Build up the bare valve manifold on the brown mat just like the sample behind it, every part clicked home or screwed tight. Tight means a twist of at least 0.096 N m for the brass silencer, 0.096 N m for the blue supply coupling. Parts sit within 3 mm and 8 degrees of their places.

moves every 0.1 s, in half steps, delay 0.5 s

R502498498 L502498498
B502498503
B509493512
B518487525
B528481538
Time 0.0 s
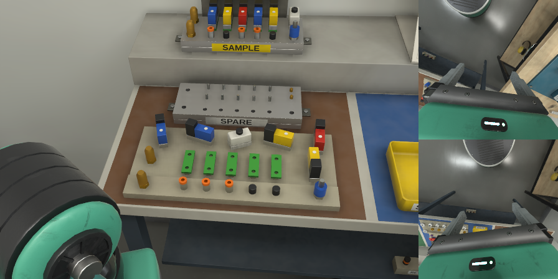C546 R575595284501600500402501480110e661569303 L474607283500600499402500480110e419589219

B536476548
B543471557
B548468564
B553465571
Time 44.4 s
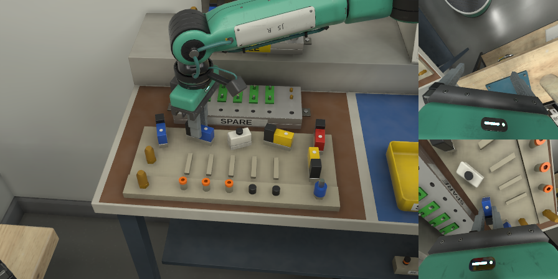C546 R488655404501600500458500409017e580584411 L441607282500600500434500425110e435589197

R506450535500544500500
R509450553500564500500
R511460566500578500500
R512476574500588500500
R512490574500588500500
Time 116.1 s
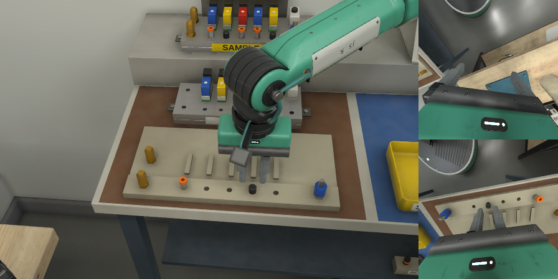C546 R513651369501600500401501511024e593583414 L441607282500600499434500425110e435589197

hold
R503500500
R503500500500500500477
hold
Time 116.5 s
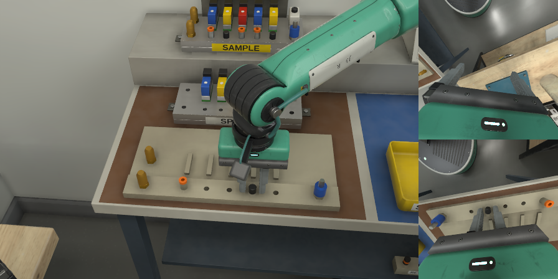C546 R513658369501600500401501511024e592586414 L440607282500600499434500425110e435589197

hold
hold
R503496500
R503488500e499488501
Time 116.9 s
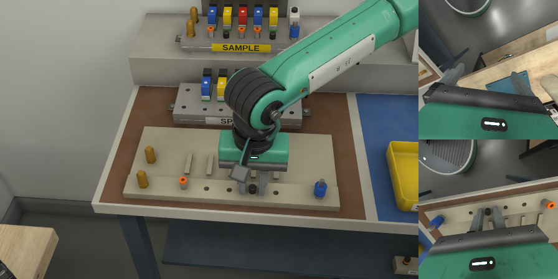C546 R513659369501600500401501511024e592587414 L441607282500600499434500425110e435589197

R503478500
R501464501
R499452507
R495450527
R489458549
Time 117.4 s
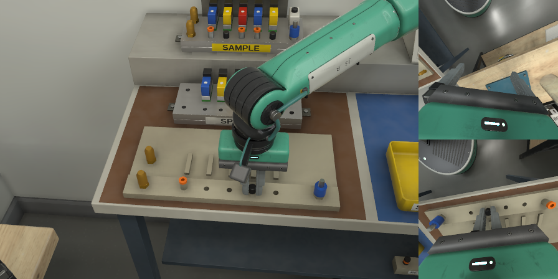C546 R513659369501600500401501511012e592587414 L440607282500600499434500425110e435589197

R483472573
R479486591
R476496599
R477498602
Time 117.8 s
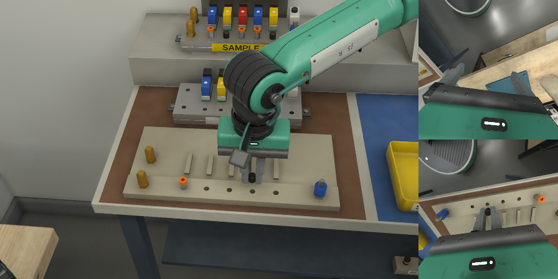C546 R512651370501600500401501511012e593583414 L441607282500600499434500425110e435589197

R476498599
R475500601
R476506594
R481512582e480502496
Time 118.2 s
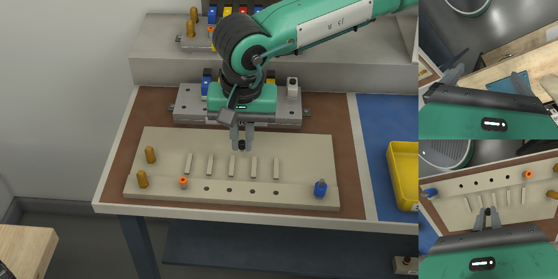C546 R508646387501600499401501511012e595580415 L441607282500600499434500425110e435589197

R488518559e480502496
R492518536
R497510516
hold
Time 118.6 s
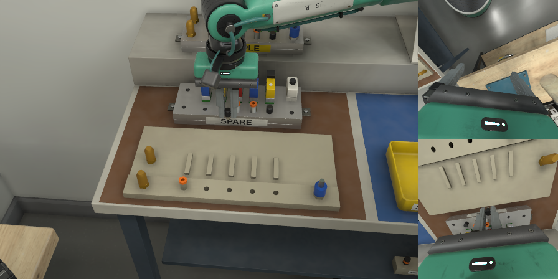C546 R503646406501600499401501511012e595580415 L441607282500600499434500425110e435589197

hold
hold
R503506497
R503512497
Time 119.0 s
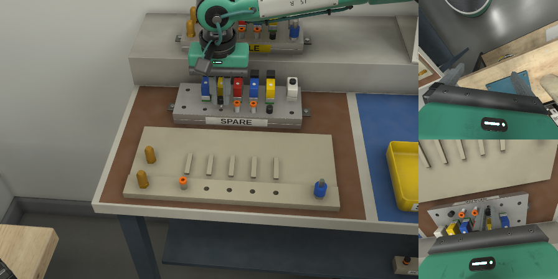C546 R500650420501600500401501511012e592580414 L441607282500600499434500425110e435589197

R503514497
R501512499
R501514499
R501514499
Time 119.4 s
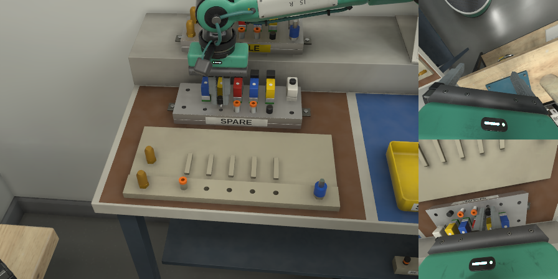C546 R499651420501600500401501511012e591581414 L441607282500600499434500425110e435589197

R501514499
R501510499
R503510497
hold
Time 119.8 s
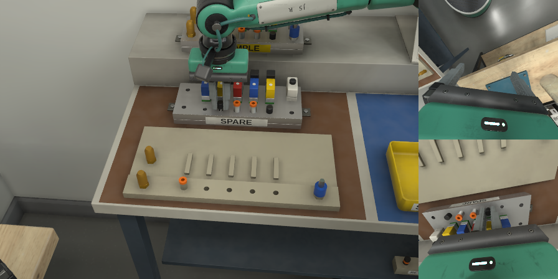C546 R499654420501600500401501511012e591582414 L441607282500600499434500425110e435589197

hold
hold
R501504499
R501498499
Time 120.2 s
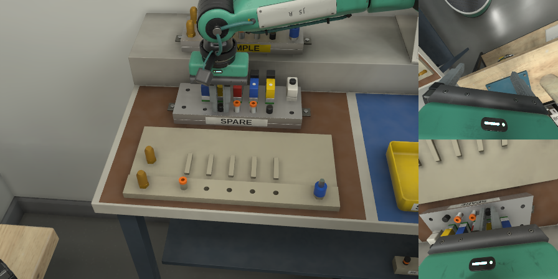C546 R500656420501600500401501511012e591583414 L441606282500600500434500425110e435589197

hold
R501496499
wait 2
R501496499500500500514
R501496499500500500510
hold
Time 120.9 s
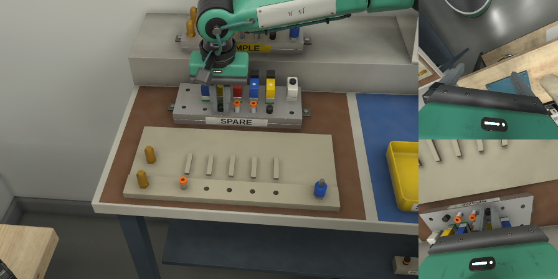C546 R500656420501600500401501511012e591583414 L441607282500600499434500425110e435589197

hold
R503490500
R503476500
R501464493
R496464483
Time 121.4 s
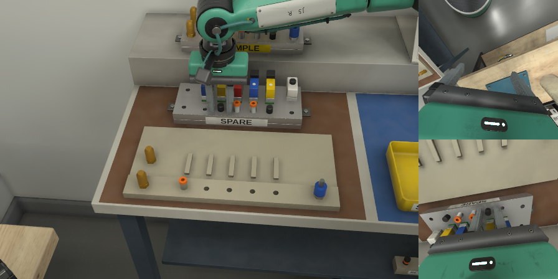C546 R499655420501600500401501511022e591583414 L441607282500600499434500425110e435589197

R489474467500500500504
R483488447
R474496429
R471498418
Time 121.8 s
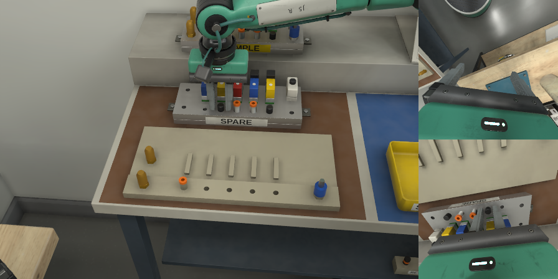C546 R500653420501600500401501511022e591582414 L441607282500600499434500425110e435589197

R471498415
R470498413
R470498413
R471500415
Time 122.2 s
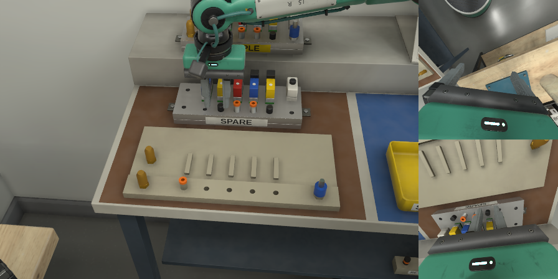C546 R497648413501600500401501511026e589580414 L441607282500600499434500425110e435589197

R472500420
R474498424
R481498437
R487498457e472500486
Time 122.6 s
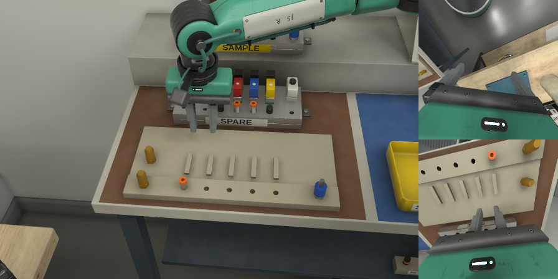C546 R490648396501600500401501511026e581581411 L440607282500600499434500425110e435589197

R494498476e485496492
hold
hold
hold
